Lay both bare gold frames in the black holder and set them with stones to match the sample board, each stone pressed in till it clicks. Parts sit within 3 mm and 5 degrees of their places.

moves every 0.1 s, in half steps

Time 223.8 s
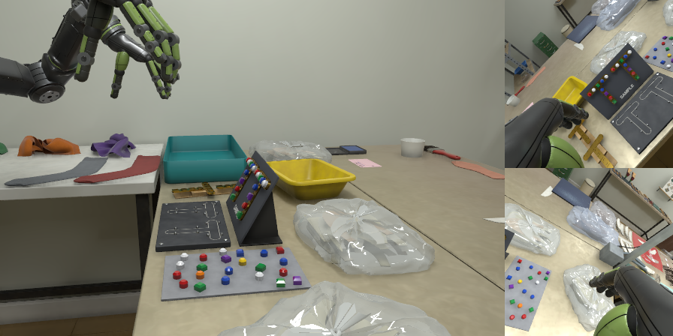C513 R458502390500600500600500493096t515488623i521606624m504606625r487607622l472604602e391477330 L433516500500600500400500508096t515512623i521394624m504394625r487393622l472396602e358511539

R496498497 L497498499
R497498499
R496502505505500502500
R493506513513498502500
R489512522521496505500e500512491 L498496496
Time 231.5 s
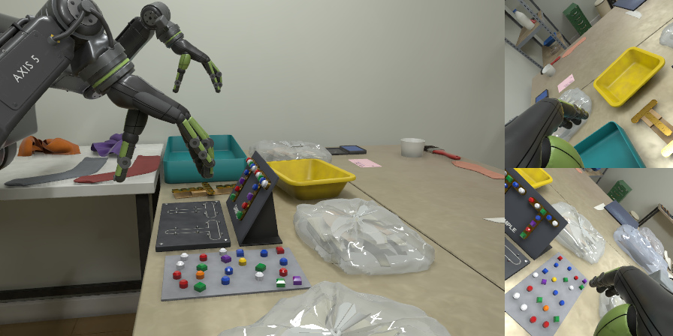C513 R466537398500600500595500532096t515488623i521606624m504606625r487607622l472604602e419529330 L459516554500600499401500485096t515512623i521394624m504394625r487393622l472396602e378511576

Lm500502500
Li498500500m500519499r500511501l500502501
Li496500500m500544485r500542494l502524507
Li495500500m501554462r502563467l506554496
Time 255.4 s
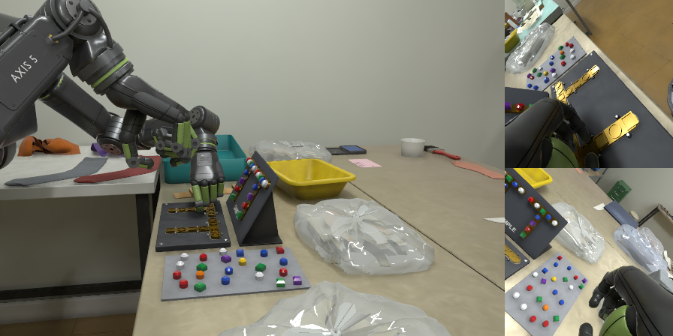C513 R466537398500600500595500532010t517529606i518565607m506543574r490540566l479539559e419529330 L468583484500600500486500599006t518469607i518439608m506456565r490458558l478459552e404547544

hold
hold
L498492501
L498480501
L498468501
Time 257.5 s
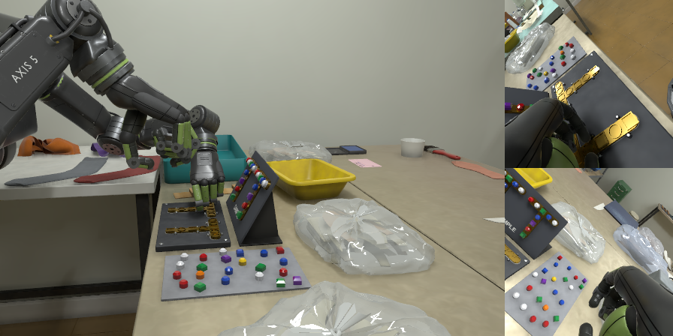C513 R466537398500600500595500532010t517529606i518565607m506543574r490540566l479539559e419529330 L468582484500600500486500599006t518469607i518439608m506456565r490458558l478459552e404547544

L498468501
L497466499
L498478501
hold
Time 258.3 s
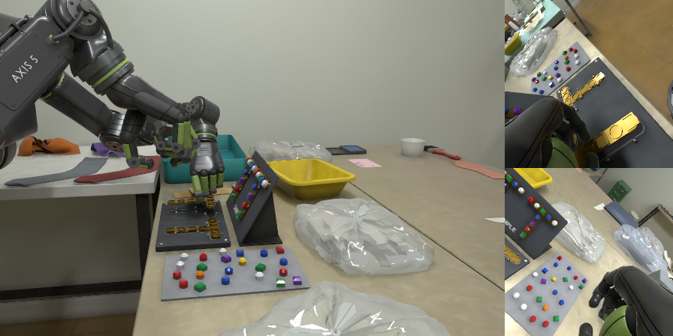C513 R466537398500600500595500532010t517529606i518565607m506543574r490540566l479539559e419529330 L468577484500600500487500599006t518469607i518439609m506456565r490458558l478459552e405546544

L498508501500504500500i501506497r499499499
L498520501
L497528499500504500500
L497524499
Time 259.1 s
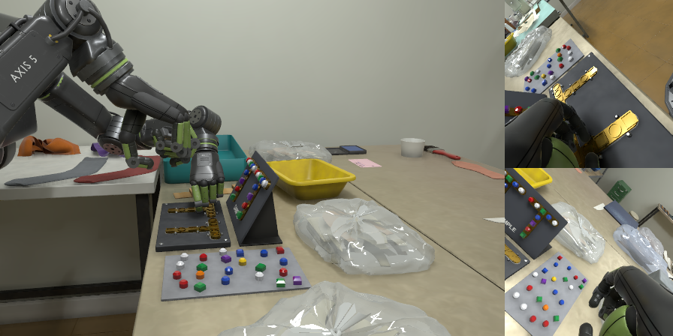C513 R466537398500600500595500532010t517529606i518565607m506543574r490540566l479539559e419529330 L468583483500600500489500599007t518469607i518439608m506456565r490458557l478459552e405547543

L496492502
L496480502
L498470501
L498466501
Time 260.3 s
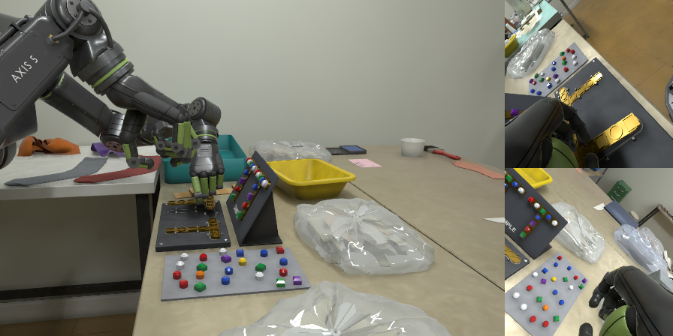C513 R466537398500600500595500532010t517529606i518565607m506543574r490540566l479539559e419529330 L468578484500600500489499599006t517469607i518439608m506456565r490458557l478459552e406546544

L500528500500498500500
L497526499
L497516499
hold
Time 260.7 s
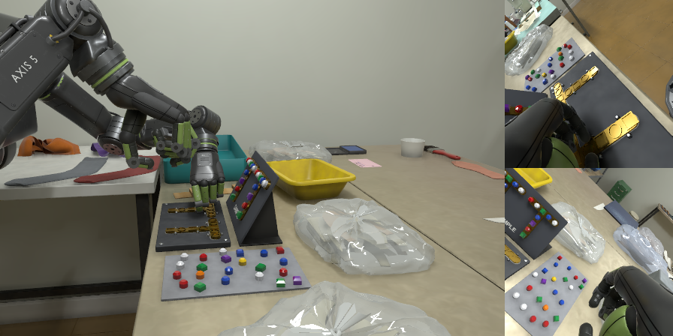C513 R466537398500600500595500532010t517529606i518565607m506543574r490540566l479539559e419529330 L468582483500600500488500599007t518469607i518439608m506456565r490458557l478459552e405547543

hold
L499504503
hold
L498502501
L498490501
L499478503
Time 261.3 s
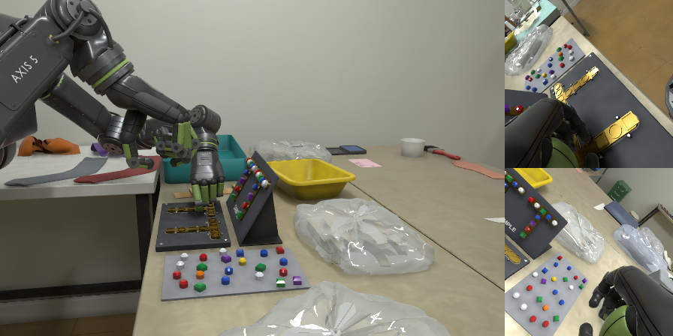C513 R466537398500600500595500532010t517529606i518565607m506543574r490540566l479539559e419529330 L468582483500600501488499599007t518469607i518439608m506456565r490458557l478459552e405547543

L499468503
L498468501
L496480500
hold
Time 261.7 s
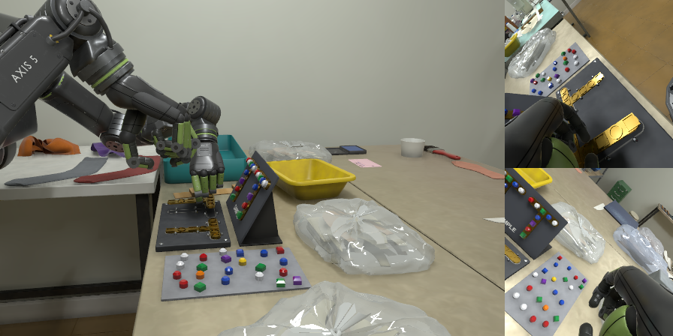C513 R466537398500600500595500532010t517529606i518565607m506543574r490540566l479539559e419529330 L468577484500600501488499599007t517469607i518439608m506456565r490458557l478459552e406545544

hold
hold
L500500500
L500506500500498500500
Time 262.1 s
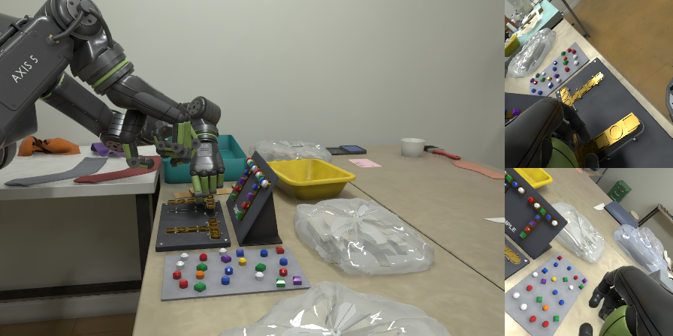C513 R466537398500600500595500532010t517529606i518565607m506543574r490540566l479539559e419529330 L468577484500600501488499599007t517469607i518439608m506456565r490458557l478459552e406545544

L500518500
L498528501
L498526501
L498518501499498498500
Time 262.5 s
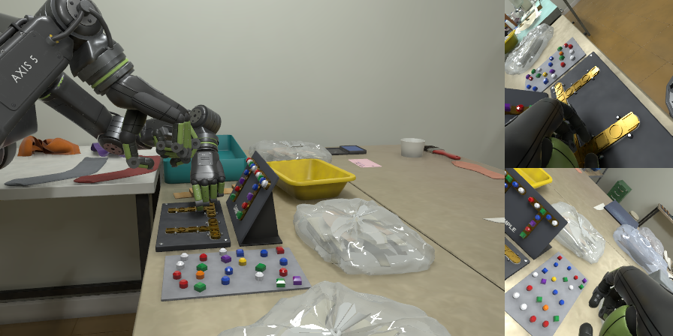C513 R466537398500600500595500532010t517529606i518565607m506543574r490540566l479539559e419529330 L468582483500600500487500599007t518469607i518439608m506456565r490458557l478459552e405547543

L498508501
L499504503500500500500
hold
hold
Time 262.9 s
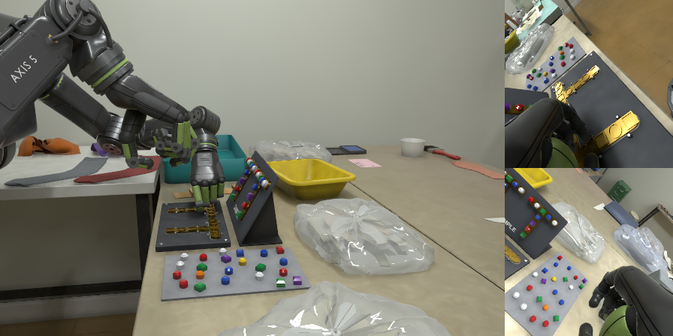C513 R466537398500600500595500532010t517529606i518565607m506543574r490540566l479539559e419529330 L468583483500600500487500599007t518469607i518439608m506456565r490458557l478459552e404547543

R505516502500488500500 L498500501t499498499i500503499
R513538502500476500500 L498498501t499500500i500501500
R519558501500472500500 Lt500502500i500498500
R523572501500472500500 Lt500505501i500495500
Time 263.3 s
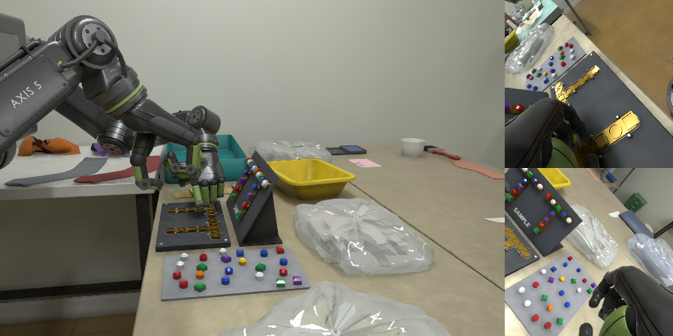C513 R470546398500600500588500547010t517529606i518565607m506543574r490540566l479539559e414531328 L468583483500600500487500599008t517470607i518438608m506456565r490458557l478459552e404547543

R526582502500472500500 Lt500508501i499491500m500500502r500500502l500500502
R526588502502472499500 L498496501t500505501i499493500m500501505r500502503l500501504
R524590503502472499500 Lt499503500m500501507r501503504
R522588502502472499500 L498492501t500501499m500500506r500501503l501502503
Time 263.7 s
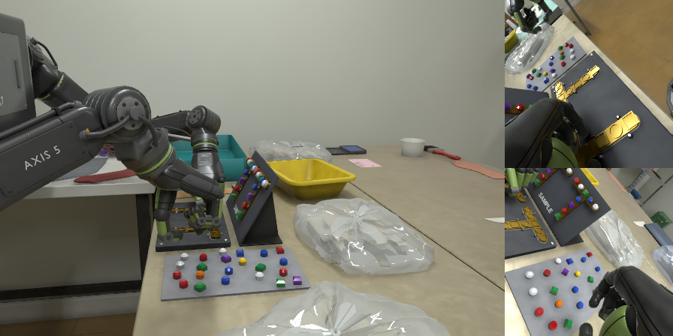C513 R476566399499600500576500565010t517529606i518565607m506543574r490540566l479539559e408536329 L468582483500600500487500599018t517476608i517430608m506457571r490460561l478460556e404547543

R517576502502472499500 L496478502t500500499m500500504r500500502l501501503
R513562502500472500500 L497462504t500499499r500500502l501501503
R508544502500470500500 L497452506500498500500m500500501r500500502
R504526500502474499500 L491446512500496500500r500500502
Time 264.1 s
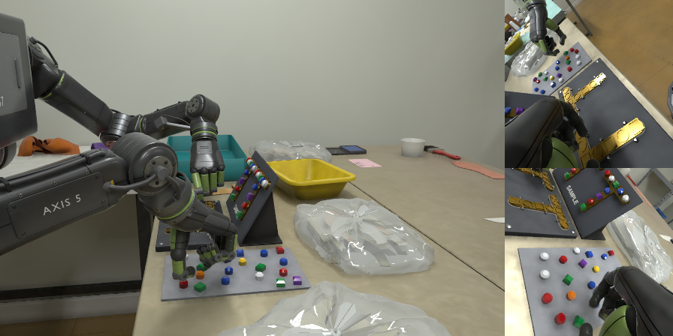C513 R479578399499600501560500580010t517529606i518565607m506543574r490540566l479539559e408539331 L468574484500600500486500599017t517476607i517430608m506457574r490460564l479461559e406545545

R500512500502484499500 L485428522500496500500r500500502
L480412531500496500500r500500502
L476408536500494500500
L473410539
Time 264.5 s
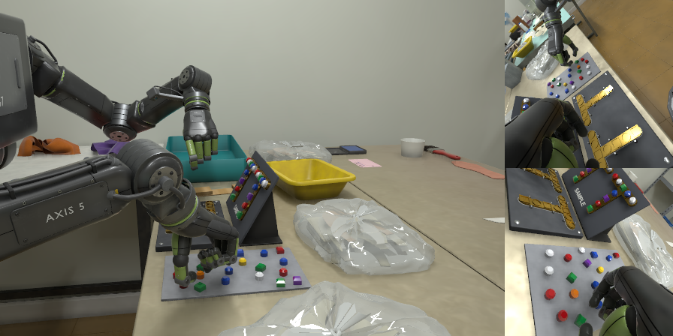C513 R479579399499600501557500582010t517529606i518565607m506543574r490540566l479539559e408539331 L463556491500600501482500598017t517475606i517430608m506456574r490460566l479461559e405539551

L472412545498496501500
L469414548498496501500
L468418551500496500500
L467420552501496502500
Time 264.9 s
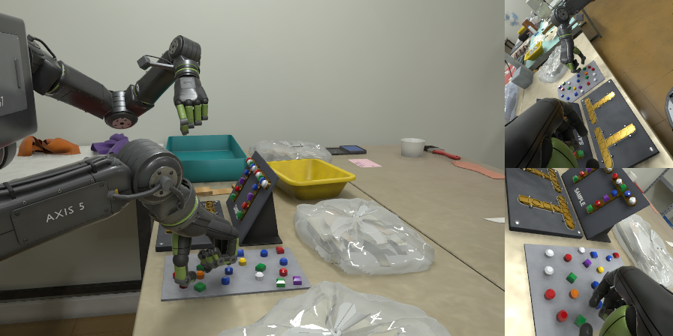C513 R479579399499600501557500582010t517529606i518565607m506543574r490540566l479539559e408539331 L457538501501600500479500598017t517475606i517430608m506456574r490460566l479461559e403531558

L464422556501494502500
L461426559
L459432563500496500500e462446543
L458434566500496500500e452442546
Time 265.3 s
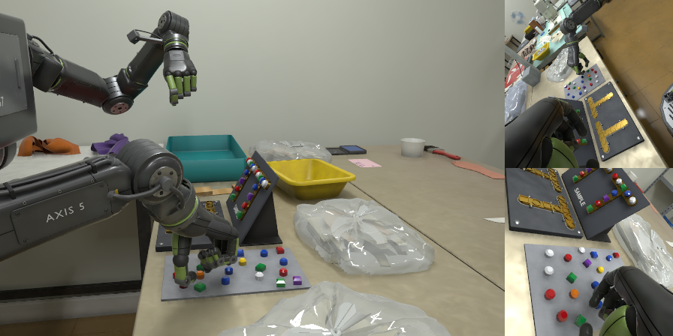C513 R479580399499600501557500582010t517529606i518565607m506543574r490540566l479539559e408539331 L449523515501600500476500597017t517475606i517430608m506456574r490460566l479461559e397521566

L456442569501494502500
L453454573e433458536
L450476579498496501500e409454538
L451500578500496500500e397456533
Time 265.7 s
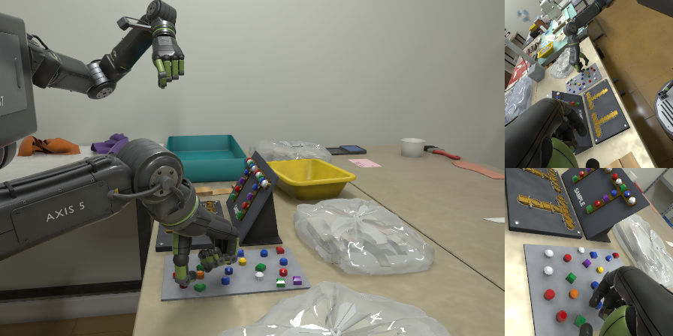C513 R479580399499600501557500582010t517529606i518565607m506543574r490540566l479539559e409539331 L439516531500600500472500596017t517475606i517430608m506456574r490460566l479461559e382511575

L459528563500496500500
L472544540500496500500
L485544522501496502500e444474505
L492532511501496502500e462482502
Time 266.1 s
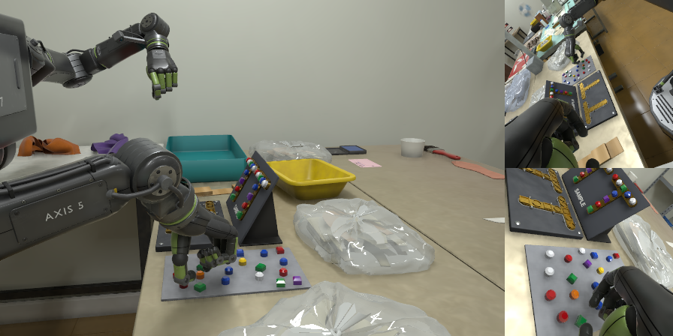C513 R478579399499600501557500582010t517529606i518565607m506543574r490540566l479539559e409540331 L434524539500600500469500595017t517475606i517430608m506456574r490460566l479461559e364503578

L497516504
hold
hold
hold
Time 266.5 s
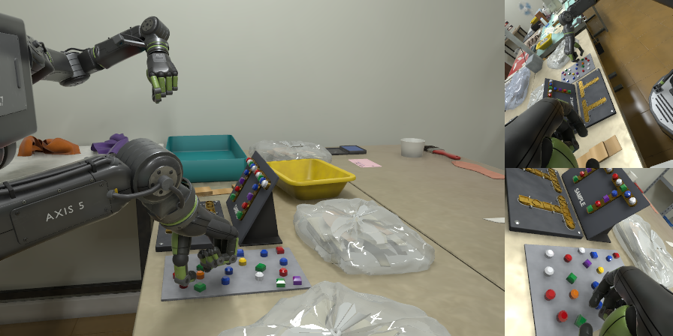C513 R479579399499600501557500582010t517529606i518565607m506543574r490540566l479539559e409539331 L434525540500600500469500595017t517475606i517430608m506456574r490460566l479461559e362502578

R498512496
R495526496499500498500
R495528496
R499522498
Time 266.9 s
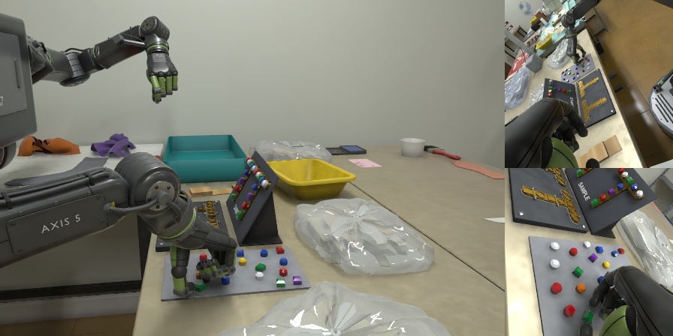C513 R478584398500600501557500582010t517529606i518565607m506543574r490540566l479539559e407540331 L434525540500600500469500595017t517475606i517430608m506456574r490460566l479461559e362502578

R500512500
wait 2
R499498498
R500496500i499500501
hold
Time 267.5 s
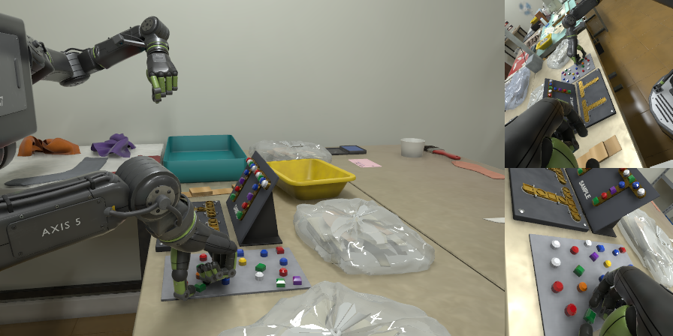C513 R478585399500600501557500582011t517529606i517565608m506543574r490540566l479539559e407541331 L434525540500600500469500595017t517475606i517430608m506456574r490460566l479461559e362502578

hold
hold
Rt500505500i500495500
hold
Ri501495500
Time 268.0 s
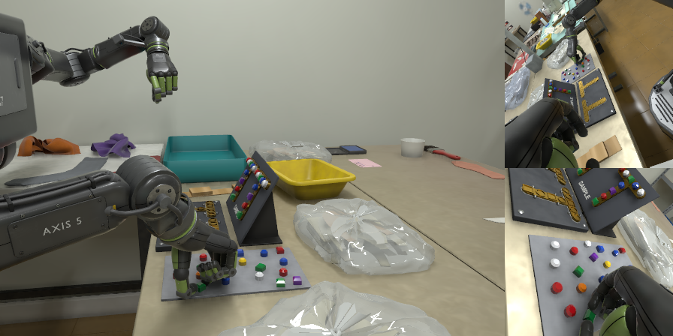C513 R478585399500600501557500582004t517533606i518561608m506543574r490540566l479539559e407541331 L434525540500600500469500595017t517475606i517430608m506456574r490460566l479461559e362502578

Ri501495500
Rt500501500i501495500
Rt500498499i500499499
Rt501499499i500499499m500500498r500501498l500500499
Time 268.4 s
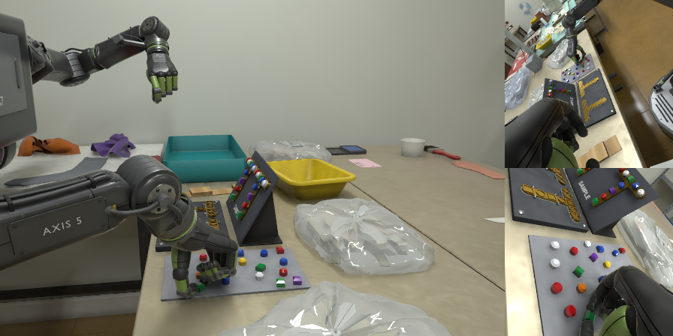C513 R478585399500600501557500582004t517532606i519558608m506543574r490540566l479539559e407541331 L434525540500600500469500595017t517475606i517430608m506456574r490460566l479461559e362502578

Rt501501499i500498499m500500497l500500498
Rt500503499m500500497r500500497
Rm500500497r500500498l500501498
Ri500498499r500501498
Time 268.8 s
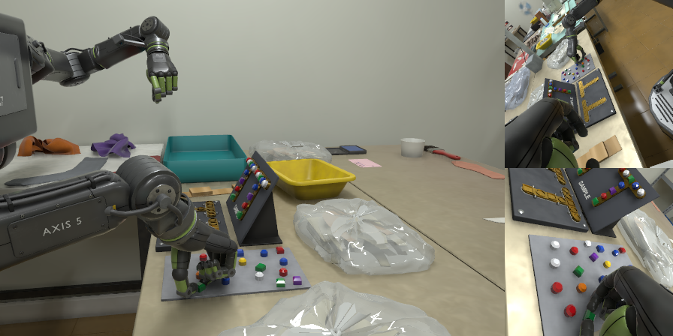C513 R478585399500600501557500582002t517533606i518558608m507544570r490540563l478540557e407541331 L434525540500600500469500595017t517475606i517430608m506456574r490460566l479461559e362502578

Rt500501500
Rm500500499
hold
hold
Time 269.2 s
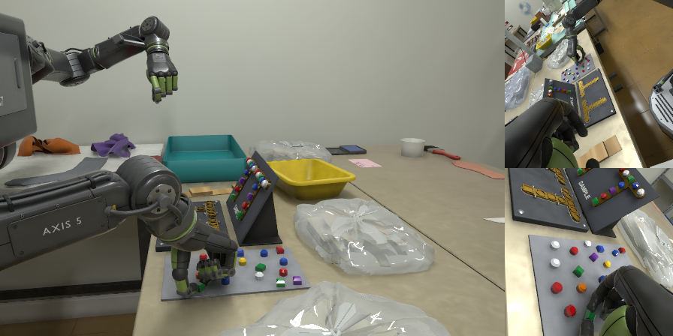C513 R478585399500600501557500582002t517533606i518558608m507544569r490541562l478540556e407541331 L434525540500600500469500595017t517475606i517430608m506456574r490460566l479461559e362502578

hold
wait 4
R499490498
R499476498
R496468509500494500500
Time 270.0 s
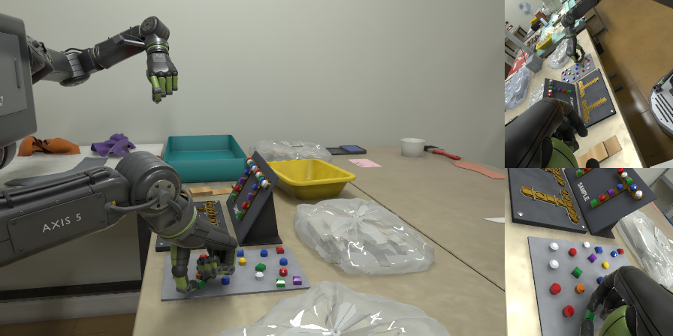C513 R478582398500600501557500582002t518533606i518558608m507544569r490541562l478540556e407540331 L434525540500600500469500595017t517475606i517430608m506456574r490460566l479461559e362502578

R488470529500482500500
R477476551500474500500
R469476573502470499500
R464480585500470500500
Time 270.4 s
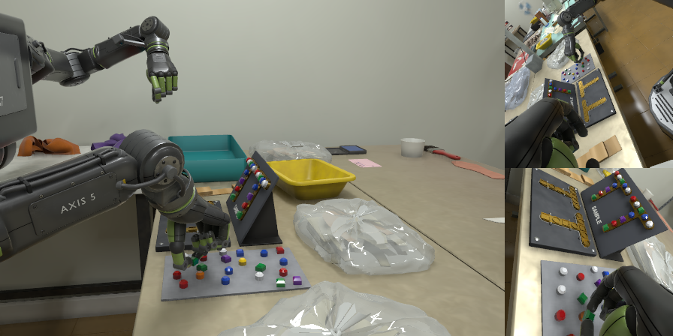C513 R474577409500600501542499591002t518533606i518558608m507544569r490541562l478540556e412541335 L434525539500600500469500595017t517475606i517430608m506456574r490460566l479461559e362502578

R464484590500472500500
R462490591500472500500
R462492591503470501500
R462496591503470501500
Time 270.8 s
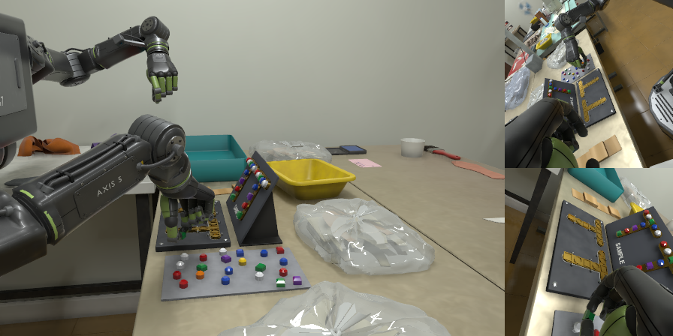C513 R466575429500600501521499598002t518533606i518558608m507544569r490541562l478540556e421547346 L434525540499600500469500595017t517475606i517430608m506456574r490460566l479461559e362502578

R462502591500472500500
R463506583500472500500
R468510572502472499500e522520563
R475512554502472499500 L498498496
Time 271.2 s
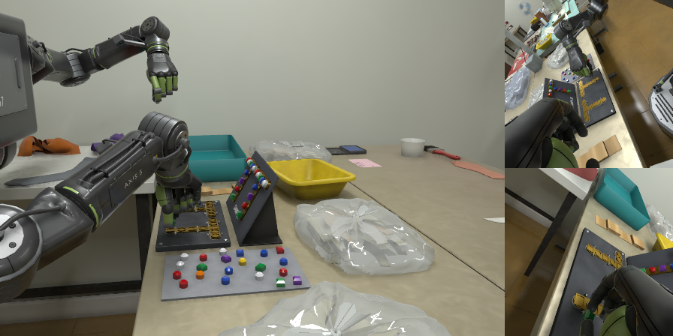C513 R459576447500600500500500600002t518533606i518558608m507544569r490541562l478540556e428551360 L434526540500600500469500595017t517475606i517430608m506456574r490460566l479461559e362502578

R483512536502472499500
R490510519501478502500
R497504506501488502500
hold
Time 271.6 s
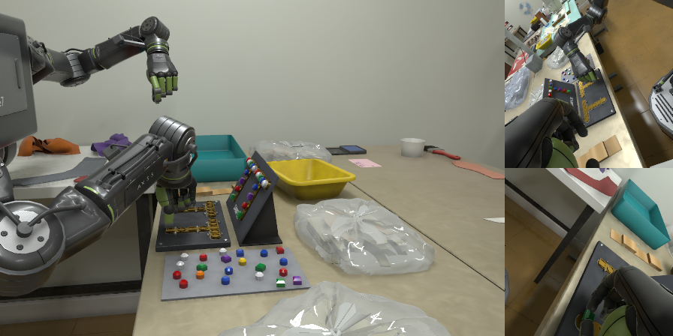C513 R456578453499600501484499599002t518533606i518558608m507544569r490541562l478540556e430552365 L434526540499600500469500595017t517475606i517430608m506456574r490460566l479461559e362502578

hold
hold
R498506496500498500500
R500512496499496498500
R500512496
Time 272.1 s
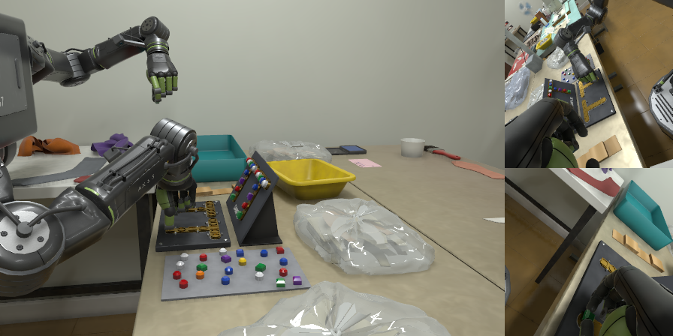C513 R456580452499600500482499598002t518533606i518558608m507544569r490541562l478540556e430552365 L434526540500600500469500595017t517475606i517430608m506456574r490460566l479461559e362502578

R501508497
R501504497
hold
hold
Ri500499500
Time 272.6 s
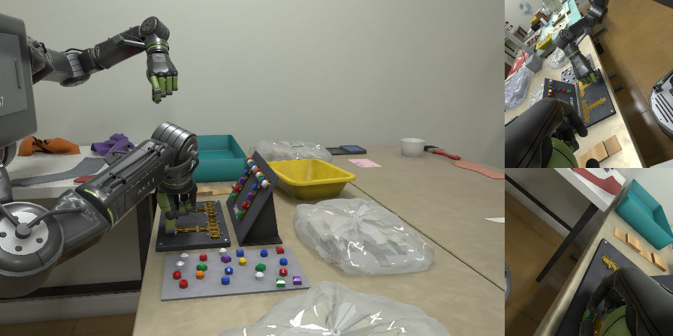C513 R457581452500600500482500598002t518533606i518558608m507544569r490541562l478540556e430552365 L434526540500600500468500595017t517475606i517430608m506456574r490460566l479461559e362502578

Rt499500500i500499500
Rt500498500i500502500
Rt500495502i499505500
Rt500493501i499508500m500500501r500500501l500500501
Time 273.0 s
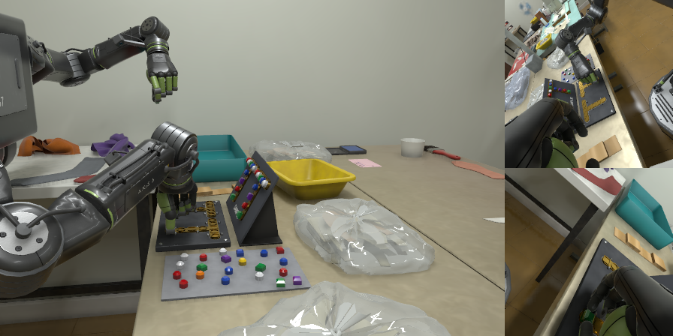C513 R457581452500600500482500598008t517530608i518561608m507544569r490541562l478540556e430552365 L434526540500600500469500595017t517475606i517430608m506456574r490460566l479461559e362502578

Rt500497499i499506499m500500502r500500502
Rm500500504l500499502
Rr499500502l501499502
R499494498t500501500i500499500m500500503l500500501
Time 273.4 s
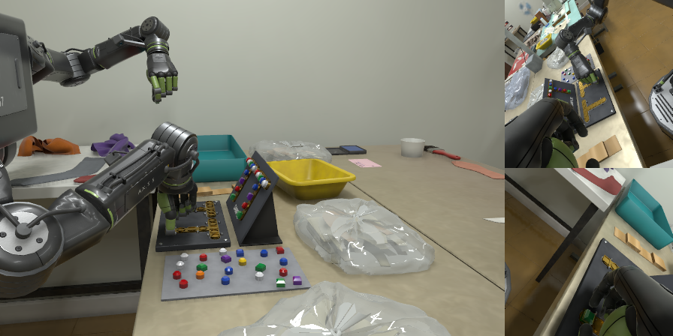C513 R457581452500600500482500598012t517528606i517566607m507543573r490541564l479539559e430552365 L434526540500600500469500595017t517475606i517430608m506456574r490460566l479461559e362502578

R499484498i500499500r500499501l500500501
R502478492r500499501
R507484480
R508492477r500500501
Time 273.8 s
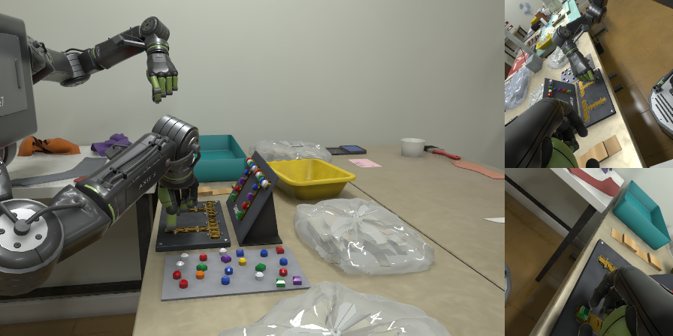C513 R458578450500600500482500598011t517528606i517565607m507543574r490540565l478539559e431551364 L434526540499600500469500595017t517475606i517430608m506456574r490460566l479461559e362502578

hold
R500498496
hold
hold
R500504496
